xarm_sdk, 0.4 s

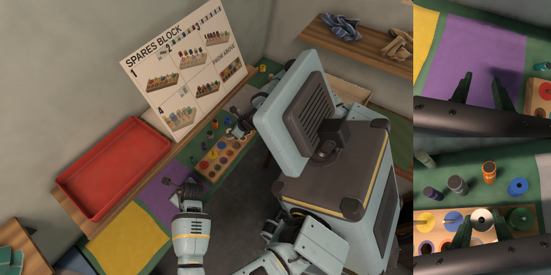R 526 -75 65, 53 4 -85, 8 -100 0, 37. L 547 306 83, 50 -5 -86, -8 -100 1, 38. Base. Camera 235 456 969, 35 -41 -84, -82 -57 -6
right.set_servo_cartesian([526.0, -75.0, 64.6, 179.8, -31.8, 4.5])
right.set_gripper_position(285)
left.set_servo_cartesian([546.6, 306.0, 83.4, 179.2, -30.3, -4.3])
left.set_gripper_position(295)
base.move(0.0, 0.0, 0.0)

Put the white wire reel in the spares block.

right.set_servo_cartesian([526.0, -75.0, 54.0, 179.8, -31.8, 4.5])
right.set_gripper_position(201)
